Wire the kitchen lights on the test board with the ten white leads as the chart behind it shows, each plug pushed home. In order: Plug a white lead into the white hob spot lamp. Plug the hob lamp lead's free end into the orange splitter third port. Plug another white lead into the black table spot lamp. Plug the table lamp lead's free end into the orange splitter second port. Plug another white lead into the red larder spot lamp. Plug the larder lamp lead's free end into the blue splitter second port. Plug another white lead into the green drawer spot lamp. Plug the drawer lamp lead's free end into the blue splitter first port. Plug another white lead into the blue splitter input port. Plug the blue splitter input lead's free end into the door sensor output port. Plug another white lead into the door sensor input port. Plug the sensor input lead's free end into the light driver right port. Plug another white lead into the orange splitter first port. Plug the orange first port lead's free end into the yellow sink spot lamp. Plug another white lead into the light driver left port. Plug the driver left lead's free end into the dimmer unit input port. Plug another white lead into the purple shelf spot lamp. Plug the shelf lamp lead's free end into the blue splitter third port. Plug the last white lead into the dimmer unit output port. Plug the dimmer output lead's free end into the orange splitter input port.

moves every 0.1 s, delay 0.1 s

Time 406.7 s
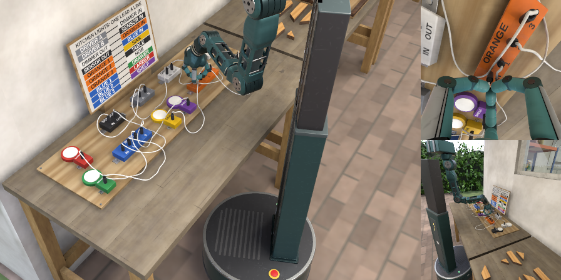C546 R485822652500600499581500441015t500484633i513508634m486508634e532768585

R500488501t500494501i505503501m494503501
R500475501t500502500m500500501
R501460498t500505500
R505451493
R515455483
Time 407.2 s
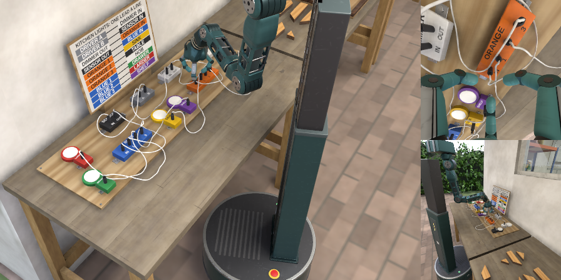C546 R485812652500600500581500441048t500467637i528516637m472516637e531768586

R524465473
R529479466
R530490465
R524496473
R515499483
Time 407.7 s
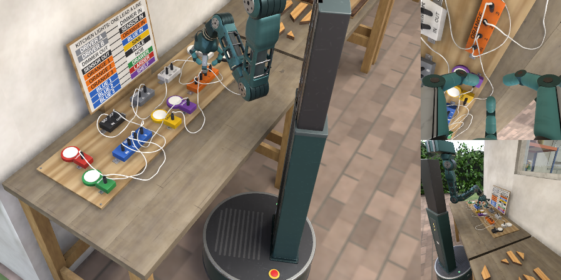C546 R497795638500600500581501441046t500468637i528516637m473516637e537769576

R507501493
R502501499
hold
hold
hold
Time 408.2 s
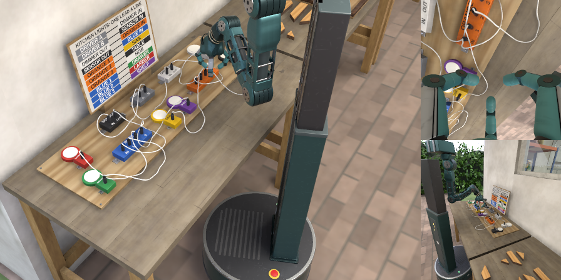C546 R501795634500600500581500441046t500468637i528516637m473516637e540769571

hold
hold
hold
hold
hold
